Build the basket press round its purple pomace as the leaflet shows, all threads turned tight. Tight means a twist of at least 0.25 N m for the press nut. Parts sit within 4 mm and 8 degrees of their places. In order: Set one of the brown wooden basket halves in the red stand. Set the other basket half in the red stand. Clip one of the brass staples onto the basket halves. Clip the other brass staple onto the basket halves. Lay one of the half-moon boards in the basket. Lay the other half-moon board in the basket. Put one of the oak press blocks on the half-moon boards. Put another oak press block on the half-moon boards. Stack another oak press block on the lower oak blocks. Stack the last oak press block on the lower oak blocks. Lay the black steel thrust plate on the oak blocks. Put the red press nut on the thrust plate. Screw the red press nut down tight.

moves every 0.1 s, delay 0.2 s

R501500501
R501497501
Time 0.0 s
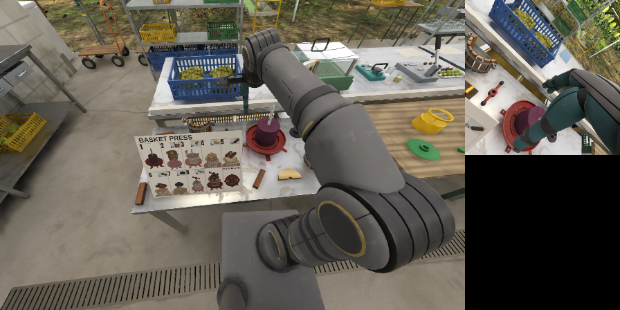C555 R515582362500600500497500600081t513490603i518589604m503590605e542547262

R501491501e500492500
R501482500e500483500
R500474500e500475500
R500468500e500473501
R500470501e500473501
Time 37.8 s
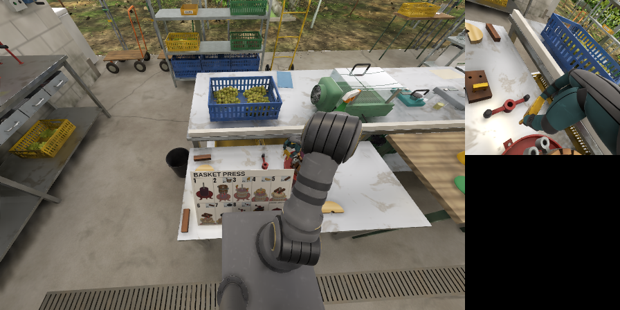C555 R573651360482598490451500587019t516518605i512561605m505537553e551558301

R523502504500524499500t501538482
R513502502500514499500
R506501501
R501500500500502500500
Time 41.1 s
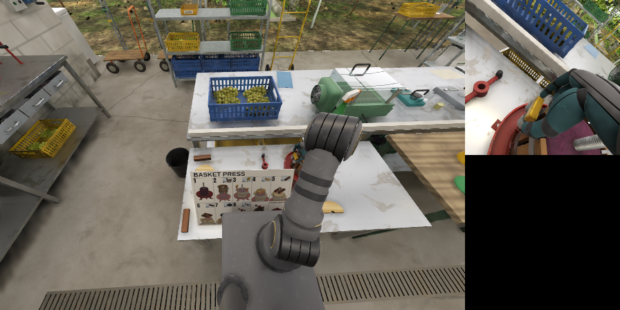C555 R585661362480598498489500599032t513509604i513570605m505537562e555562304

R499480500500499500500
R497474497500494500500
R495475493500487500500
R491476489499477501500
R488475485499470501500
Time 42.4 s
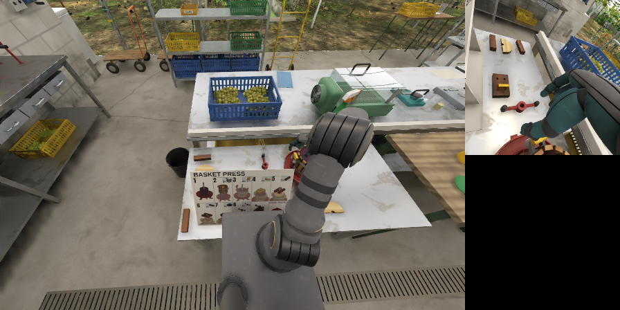C555 R575640351486598483422500562035t513507604i512572605m505537562e553557299

R483491489498462501500
R483493490498462501500e491504509
R483496491499462500500
R483499492499463500500
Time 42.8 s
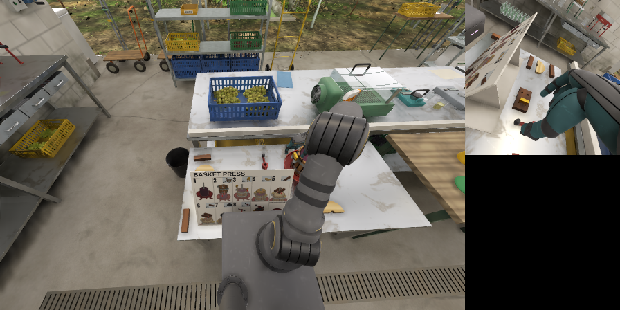C555 R569635346495597477402500521035t513507604i512572605m505537562e552558300

R482501493499463500500
R481504495499462500500
R480508497500462500500
R479513500500462500500
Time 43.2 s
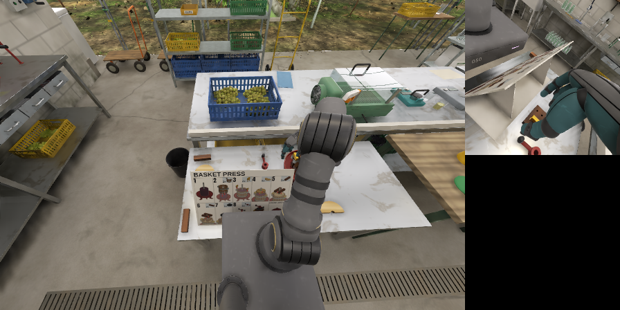C555 R564635343506597476403500476035t513507604i512572605m505537562e549559302

R476519502501463500500
R474524505501463500500
R471531509501463501500
R469538513501462502500e477518519
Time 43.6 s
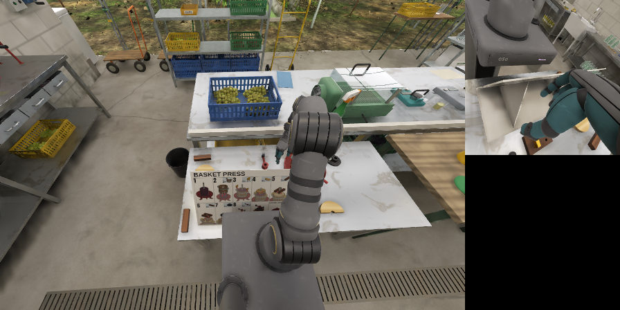C555 R557639342516597481424500435035t513507604i512572605m505537562e544560304

R466548518501463502500
R465555520502464502500
R467561520502467502500
R472562517501472502500
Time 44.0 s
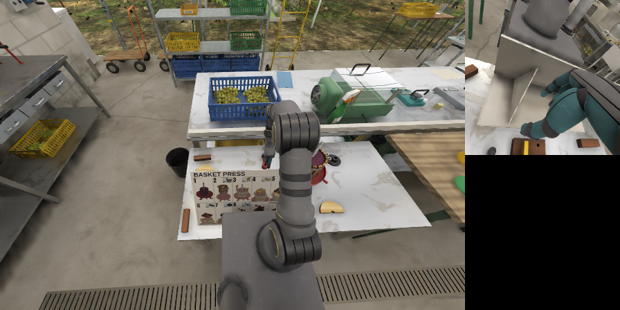C555 R546651347521597491460500408035t513507604i512572605m505537562e537566310

R481556512501481502500e491535522
R489546507501489502500
R496528503501495501500
hold
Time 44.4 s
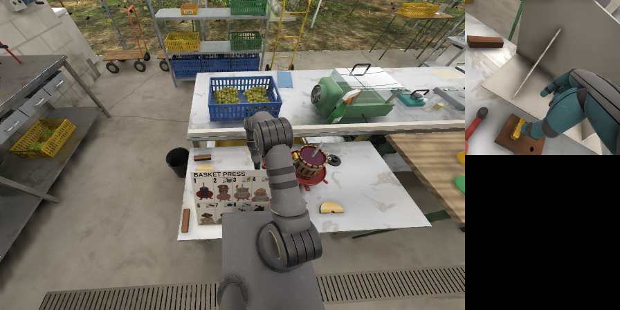C555 R536672353520598499495500400035t513507604i512572605m505537562e530579319

R500503500
hold
hold
R501512500
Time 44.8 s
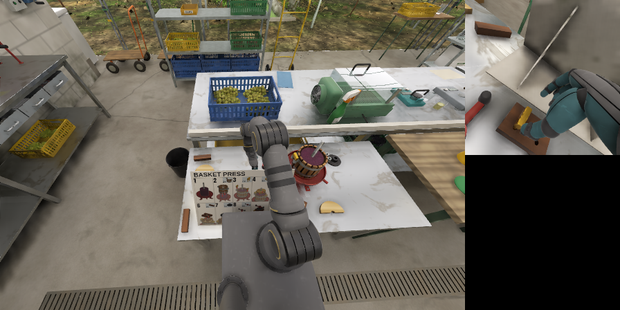C555 R535680354520598500499500400035t513507604i512572605m505537562e530583322

R501525500
R501532499e507521511
R501528500
R501517500
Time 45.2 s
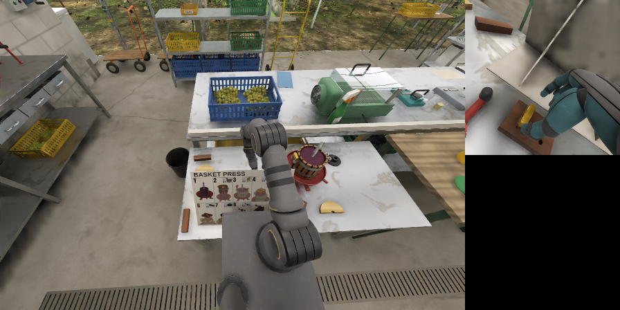C555 R535685354520598500499500400035t513507604i512572605m505537562e530586323

hold
hold
hold
Rt500504500i500498500
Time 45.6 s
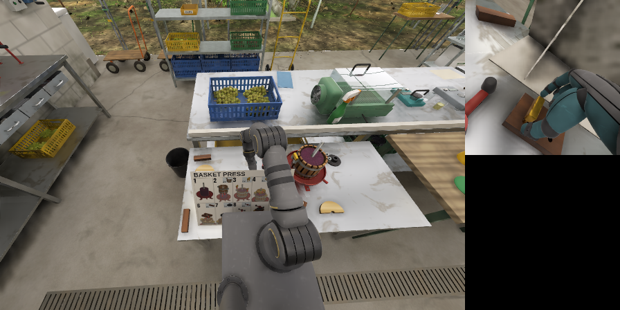C555 R535691354520598500499501400035t513507604i512572605m505537562e532591325

Rt500506500i500496500
Ri500496500
Rt500505500i500495500
Rt500504500i500495500
Ri500495500
Rt500504500i500494500
